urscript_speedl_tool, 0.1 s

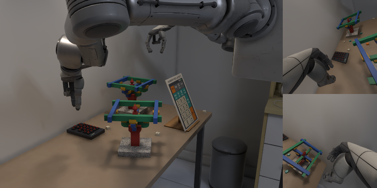R 74 192 1421, -4 100 -4, -89 -2 45, 45, tips 14 20 134, 26 81 135, 7 82 135, -11 43 71. L -226 309 900, 0 100 0, 34 0 -94, 25, tips 15 -30 134, 25 -71 135, 7 -71 135, -11 -43 71. Base. Camera 1288, 0 29 96, 100 0 0

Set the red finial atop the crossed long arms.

speedl(in_tool([-0.176, -0.094, -0.072, 0.03, -0.21, 0.01]), a=5) # right
rq_move(144) # right
set_thumb([0.000, 0.000, 0.000]) # right
set_index([0.000, 0.000, 0.000]) # right
set_middle([0.000, 0.000, 0.000]) # right
set_ring([0.000, 0.000, 0.000]) # right
speedl(in_tool([0.000, 0.000, 0.000, 0.00, 0.00, 0.00]), a=5) # left
rq_move(192) # left
set_thumb([0.000, 0.000, 0.000]) # left
set_index([0.000, 0.000, 0.000]) # left
set_middle([0.000, 0.000, 0.000]) # left
set_ring([0.000, 0.000, 0.000]) # left
set_base([0.000, 0.000, 0.00])
